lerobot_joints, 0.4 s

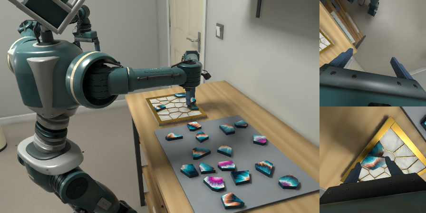R joints 84 33 -90 69 -93 85 108, 573 -219 58, -1 1 -100, -95 -32 0, 70. L joints 112 63 -86 121 -69 105 -106, 354 254 258, 0 0 -100, -23 97 0, 110. Torso joints 406. Base. Camera -420 -891 619, 67 59 -45, 65 -76 -4
{"right_j1.pos": 84.2, "right_j2.pos": 32.7, "right_j3.pos": -90.3, "right_j4.pos": 68.6, "right_j5.pos": -92.8, "right_j6.pos": 85.0, "right_j7.pos": 107.5, "right_grip.pos": 63, "left_j1.pos": 112.4, "left_j2.pos": 63.1, "left_j3.pos": -86.2, "left_j4.pos": 120.7, "left_j5.pos": -68.9, "left_j6.pos": 104.8, "left_j7.pos": -106.2, "left_grip.pos": 100, "t1.pos": 405.6, "forward.pos": 0.0, "left.pos": 0.0, "turn_left.pos": 0.0}

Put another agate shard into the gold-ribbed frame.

{"right_j1.pos": 83.7, "right_j2.pos": 28.0, "right_j3.pos": -90.3, "right_j4.pos": 64.4, "right_j5.pos": -93.4, "right_j6.pos": 84.3, "right_j7.pos": 113.9, "right_grip.pos": 61, "left_j1.pos": 112.3, "left_j2.pos": 63.1, "left_j3.pos": -86.2, "left_j4.pos": 120.7, "left_j5.pos": -68.8, "left_j6.pos": 104.7, "left_j7.pos": -106.2, "left_grip.pos": 100, "t1.pos": 405.7, "forward.pos": -0.1, "left.pos": 0.0, "turn_left.pos": 0.0}
